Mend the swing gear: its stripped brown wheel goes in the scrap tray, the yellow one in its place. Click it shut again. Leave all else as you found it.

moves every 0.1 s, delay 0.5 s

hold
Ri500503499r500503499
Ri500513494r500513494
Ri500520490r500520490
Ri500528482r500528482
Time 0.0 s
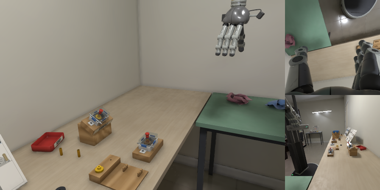C518 R604521479500600500429500430153t500408676i530590678m500590678r470590678e628420389

Ri500522485r500522485
Ri500515489r500515489
Ri500508494r500508494
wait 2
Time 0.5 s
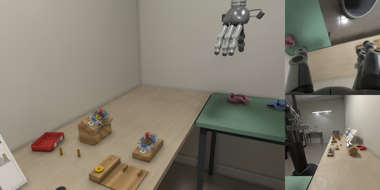C518 R604521479500600500429500430153t500408676i530605672m500590678r470605672e628420389

B504500502
B514500506
B527500512
B540501518
B550501522
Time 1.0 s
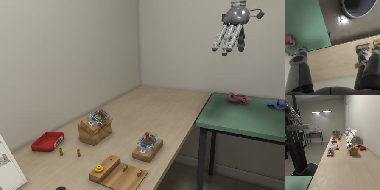C518 R604521479500600500429500430153t500407676i530624657m500590678r470624657e628420389

B557501523
R499500500 B560501526
B561502527
B558501526
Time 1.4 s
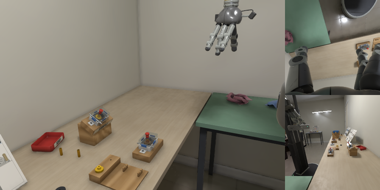C518 R594521485500600500430500428153t500407676i530625657m500590678r470625657e623420393

B551501521
B542501518
R503499499 B531501514
B517500507
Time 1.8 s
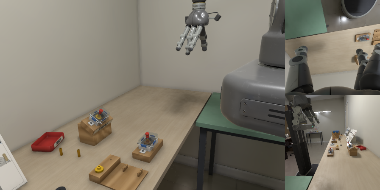C518 R563521501500600500436500423153t500407676i530625657m500590678r470625657e599420411

hold
hold
hold
hold
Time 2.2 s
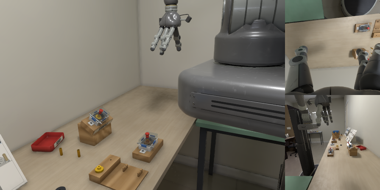C518 R535521512500600500441500419153t500407676i530625657m500590678r470625657e576420425

hold
hold
hold
hold
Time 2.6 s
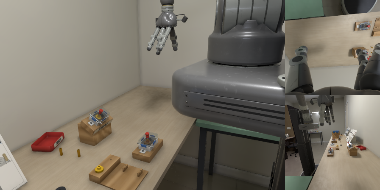C518 R533521513500600500442500419153t500407676i530625657m500590678r470625657e572420428

hold
R498502494t500507500m500493500
R495504487500499500500t500512500m500488500
R491507478t500511500m500489500
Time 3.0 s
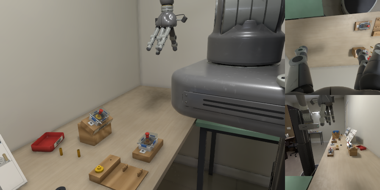C518 R533521513500600500442500419153t500407676i530625657m500590678r470625657e572420428

R487512469500498500500t500510499m500490499
R483518459499497500500t500508499m500490499
R480523452499497500500t500507500m500489500
R479530450499497501500t500506500m500488500
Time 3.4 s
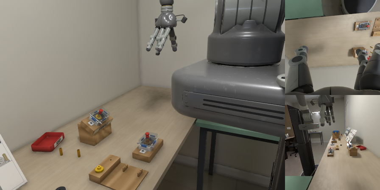C518 R532521511500600500442500419152t500411677i530625657m500586679r470625657e572419428

R479537450499497501500t500507500m500495500
R480543453499497501500t500507500m500495500e494502503
R481546456500497501500t500508500m500497500e492506510
R483549459500497500500t500501500m500498500e487510515
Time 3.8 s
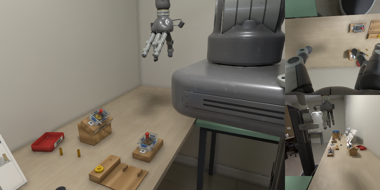C518 R525528496500600500445500417125t500423676i530625657m500571678r470625657e571415422

R484551461499497500500t500505501i500498502m500485500r500498502
R484552464499497501500t500500499i500499500m500499500r500499500
R485551466t500504499m500501500
R487548468500498501500t500501499m500502500
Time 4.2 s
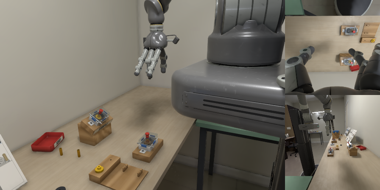C518 R515545475499600499448499414110t500431676i530625657m500563678r470625657e568412420

R488545470t500503500i500505496m500503500r500505496
R490539474i500505496r500505496
R491532478
R494522485i500503497r500503497
